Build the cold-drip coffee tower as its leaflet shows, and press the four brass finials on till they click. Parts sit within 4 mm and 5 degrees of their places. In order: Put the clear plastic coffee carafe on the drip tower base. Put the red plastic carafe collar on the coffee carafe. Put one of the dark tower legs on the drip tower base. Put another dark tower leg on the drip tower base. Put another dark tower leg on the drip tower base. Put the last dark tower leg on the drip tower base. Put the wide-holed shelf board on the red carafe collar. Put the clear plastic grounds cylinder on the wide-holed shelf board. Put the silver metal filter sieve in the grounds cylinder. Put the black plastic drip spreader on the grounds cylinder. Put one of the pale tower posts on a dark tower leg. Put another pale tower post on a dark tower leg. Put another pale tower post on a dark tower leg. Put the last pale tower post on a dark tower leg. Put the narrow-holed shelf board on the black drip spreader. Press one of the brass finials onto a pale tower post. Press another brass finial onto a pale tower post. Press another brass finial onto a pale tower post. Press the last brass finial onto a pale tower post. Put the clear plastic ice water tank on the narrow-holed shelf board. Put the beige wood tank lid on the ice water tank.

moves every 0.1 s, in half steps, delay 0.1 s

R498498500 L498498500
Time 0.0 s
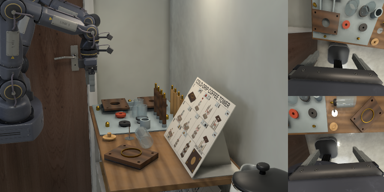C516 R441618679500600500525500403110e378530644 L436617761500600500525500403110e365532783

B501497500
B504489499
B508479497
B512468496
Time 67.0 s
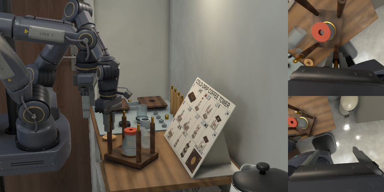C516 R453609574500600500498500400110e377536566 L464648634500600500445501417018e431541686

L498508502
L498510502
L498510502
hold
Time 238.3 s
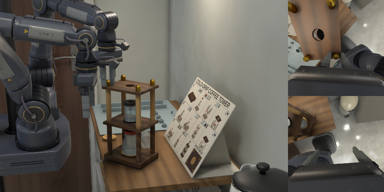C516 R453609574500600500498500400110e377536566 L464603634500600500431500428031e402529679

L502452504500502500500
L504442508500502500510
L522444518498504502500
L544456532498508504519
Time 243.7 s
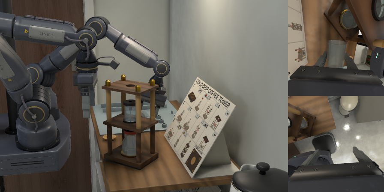C516 R453609574500600500498500400110e376536566 L497650670468593483407466485057e450557693

L496386488470502496500e464460538
L496386486468502496500
L494384482466502496500
L494386482466502496500
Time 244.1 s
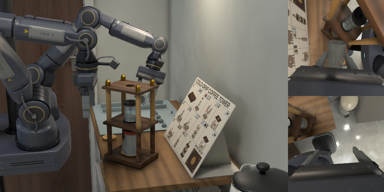C516 R453609574500600500498500400110e376536566 L496625667471588462406467494057e441548701

L494386482464502496500
L494386480462502496500
L494388480462502496500
L492388480462502494500e480488522
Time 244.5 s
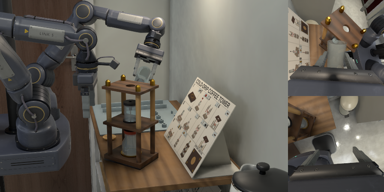C516 R453609575500600500498500400110e376536566 L496601663473576441405470504057e435544710

L490388478460502494500e480490518
L490386474460502494500
L490390474462502496500
L488386472462502496500
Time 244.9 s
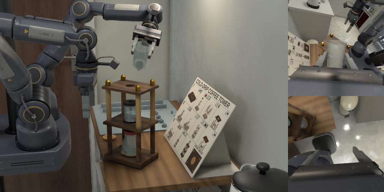C516 R453609575500600500498500400110e376536566 L494576658476557422404477514057e431542714

L486388470462502496500
L484388464462502494500
L482406460468500496500
L480426456474500496500
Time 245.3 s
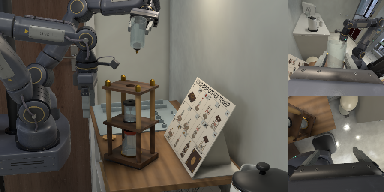C516 R453608575500600500498500400110e376536566 L492553651476535409403486520057e429541716

L478456454476500496500
L478492454480500498500
L478536456478502498500
L480568462476502496500e498500506
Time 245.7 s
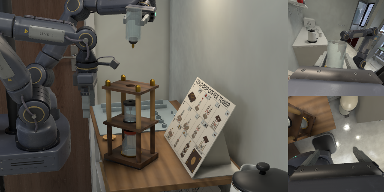C516 R453609574500600500498500400110e376536566 L488547640476520405403491522057e426539717

L484586470476500496500
L486596476478500496500
L490588486482502498500
L492576494488502498500
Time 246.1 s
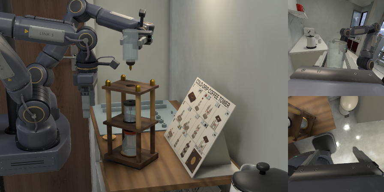C516 R453609574500600500498500400110e377536566 L485566634476503403403498524057e428541719

L494558498494500498500
L496546500
L496530502
L498516502
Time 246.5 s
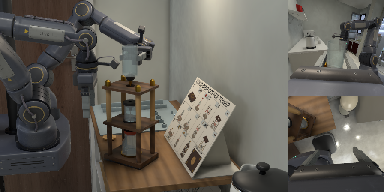C516 R453609574500600500498500400110e376536566 L484578633476499403403500524057e434545720

L498506500
L498502500
hold
hold
hold
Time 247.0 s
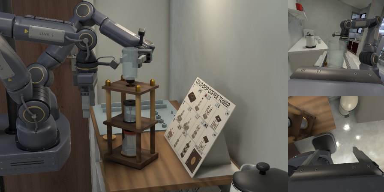C516 R453609574500600500498500400110e376536566 L484580633476500403403500524057e435546720

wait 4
L496500500
hold
L496502502
L498506502502500500500
L498510502
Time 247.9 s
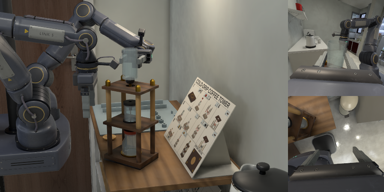C516 R453609574500600500498500400110e376536566 L484581633476500403403500524057e435546720

L496510500
L496510500
L498508500
L498508502
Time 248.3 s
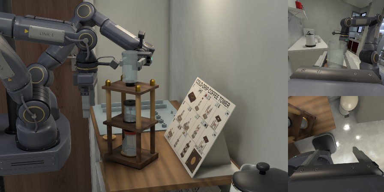C516 R453609574500600500498500400110e376536566 L484583633476501403403500524057e435546720

L498510502
L498510502
L498510500
L496510500
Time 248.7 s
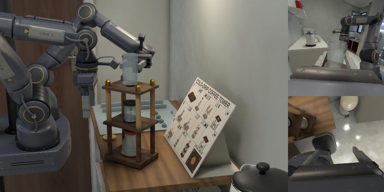C516 R453609574500600500498500400110e376536566 L484585633476501403403500524057e436547720

L496510500
L498506502
L498502502
hold
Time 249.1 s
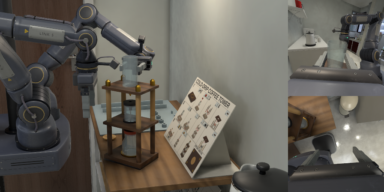C516 R453608574500600500498500400110e376536566 L484587633476500403403500524057e437548720

hold
L498500502500500500514
hold
hold
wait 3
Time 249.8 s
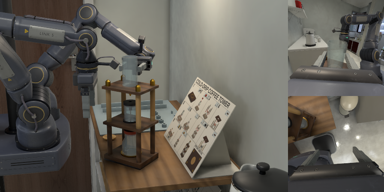C516 R453609575500600500498500400110e377536566 L484588633476500403403500524068e438548720

L500498510
L504498528
L510500550
L513500564502500498500e496502514
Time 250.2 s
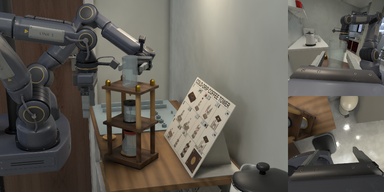C516 R453609574500600500498500400110e376536566 L485588636476500403403500524071e437549721

L513506578508502496490
L509518590516504494500
L501536598524504492481
L489552592530506490500
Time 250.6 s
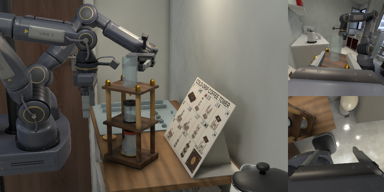C516 R453609574500600500498500400110e376536566 L488590652475507403403501525071e435549726

L479564584532506488478
L473572572534506486500
L469574562534506486493
L468574554534506488500e484484494
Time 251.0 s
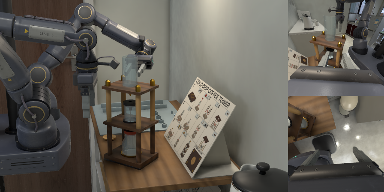C516 R453608575500600500498500400110e376536566 L485603671473531409404502529043e432547729

L466576548536506488500
L464578542536508486500
L464580540536508486500
L466580538534506488500
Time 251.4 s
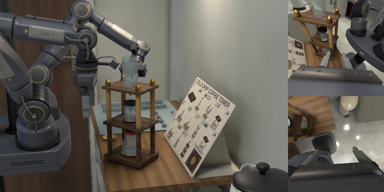C516 R453609575500600500498500400110e377536566 L478620681473556422406503534036e428544728

L462584534536506486500
L462586530536506486500
L460588526534506488500
L458596522534506488500e506496478
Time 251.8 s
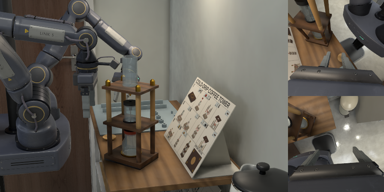C516 R453608575500600500498500400110e377536566 L470638689476576440408502539036e425542727

L462594512530504488500e516500474
L468588504526504490500
L476572498520502492500
L484550492
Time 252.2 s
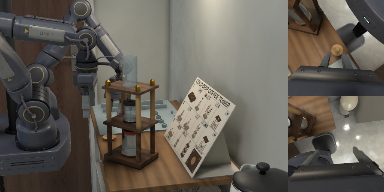C516 R453608575500600500498500400110e377536566 L462659691481589459410500543036e429542722

L490532490504500498500
L494520492
L496510494
hold
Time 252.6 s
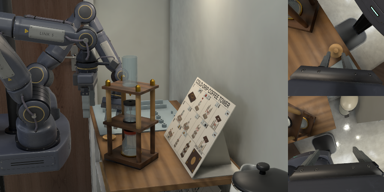C516 R453609575500600500498500400110e377536566 L460667690482591464410500543036e434545721

hold
hold
L496510494
L492520488
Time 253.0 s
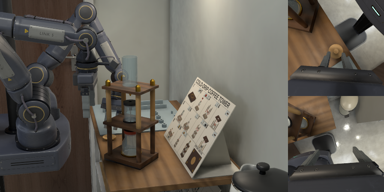C516 R453608575500600500498500400110e377536566 L460668689483591464410500543036e434545721

L492524486
L492520488
L494514492
L496508496
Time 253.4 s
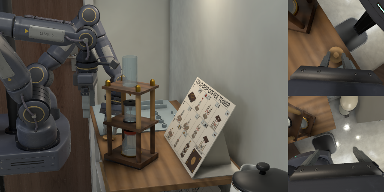C516 R453609575500600500498500400110e377536566 L459673686482591463410500543036e438548720

L498504500
hold
L498500500
L498500500500500500472
hold
L498498500
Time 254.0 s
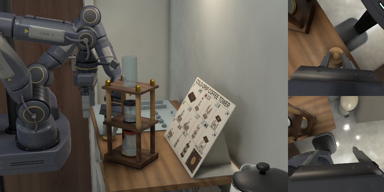C516 R453609575500600500498500400110e377536566 L459674686482591463410500543036e439549720

hold
hold
hold
L498496500
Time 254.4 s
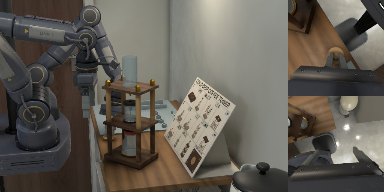C516 R453609575500600500498500400110e377536566 L458674686482591463410500543016e439549720

L498478500
L498452500
L500424498500496500500
L502404494500490500500e424444485
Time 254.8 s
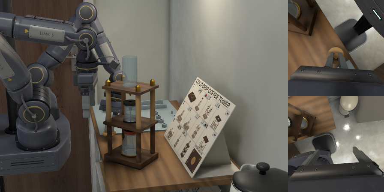C516 R453608575500600500498500400110e377536566 L459667686483591463410500543016e435546720

L504390490500486500500
L504390486500486500500
L508388482500486500500
L510390478500484502500
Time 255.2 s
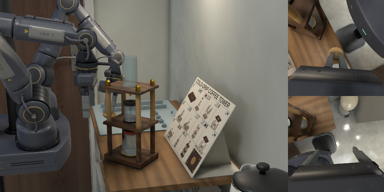C516 R453608575500600500498500400110e377536566 L460644684487592462406500534016e417534718

L512388474500482502500
L512392472500482500500
L514394468498482500500
L516394464498480500500
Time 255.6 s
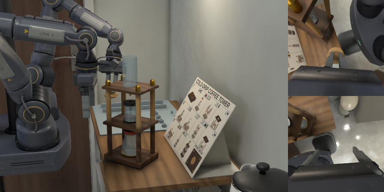C516 R453609575500600500498500400110e377536566 L463620678492592461402500521016e402530718

L518394460500480500500
L520396458500480500500
L522396454500480500500
L522400452498480500500
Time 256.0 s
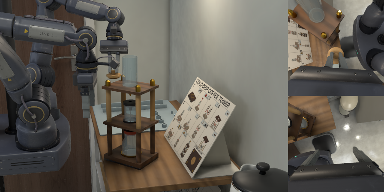C516 R453608575500600500498500400110e377536566 L467597669498592460400500505016e396528718

L524406450498480500500e510496474
L527406444500480500500
L527408440500482500500
L529412438500482500500
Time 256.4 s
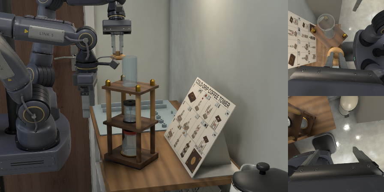C516 R453608575500600500498500400110e377536566 L473576658504592461400500490016e398528713

L533418432498484500500
L533426428498486500500
L533448430500488500500
L531474436500490498500
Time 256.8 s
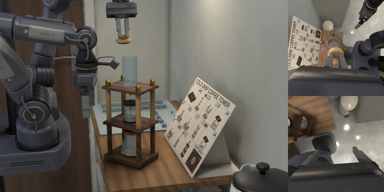C516 R453609574500600500498500400110e377536566 L480559643508592461402500479016e407529702

L522510450498492498500
L514538468498494498500
L506548484500494500500
L502542496
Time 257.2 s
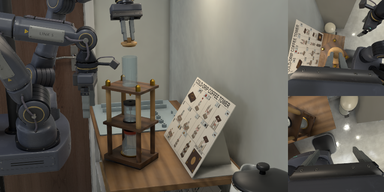C516 R453609574500600500498500400110e377536566 L484563633511592461404500473016e413530694

L498528502
L498516502
L498506502
L498504502
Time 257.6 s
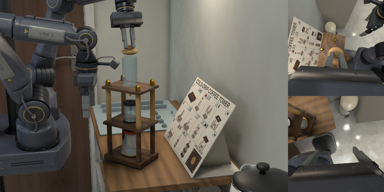C516 R453609574500600500498500400110e377536566 L485568633511592462404500472016e412530695

hold
hold
hold
L496500504498500498500
hold
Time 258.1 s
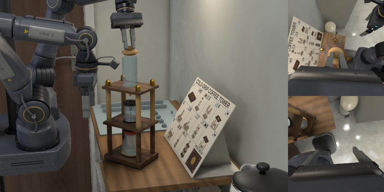C516 R453609574500600500498500400110e377536566 L485569633511592462404500472016e412530695

L496504506
L498508504
L498510502
L498510502
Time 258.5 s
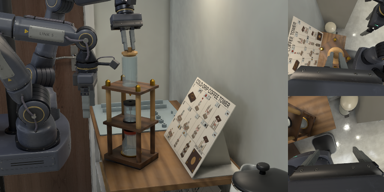C516 R453609574500600500498500400110e377536566 L485571634512591461404500472016e412530696

L498510502
L498510502
L496506502
L496502502
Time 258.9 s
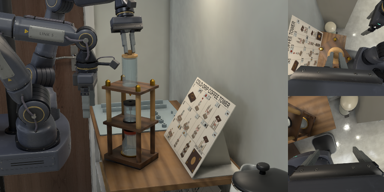C516 R453609574500600500498500400110e377536566 L485573634512591461404500472016e411530697

L498502502
L498502502500500500500
hold
L498502502500500500515
L498502502500500500514
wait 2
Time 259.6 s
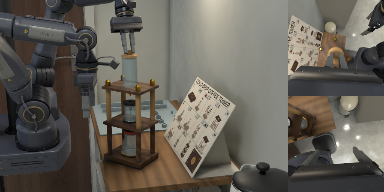C516 R453609574500600500498500400110e377536566 L484573634511591460404500472019e411530697

hold
hold
L498490504
L496472512
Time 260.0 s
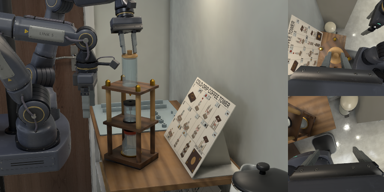C516 R453609574500600500498500400110e377536566 L484573634511591461404500472030e411530697

L492452522500500500526
L486436530
L480436534500500500540
L472450534500500500540e478492512
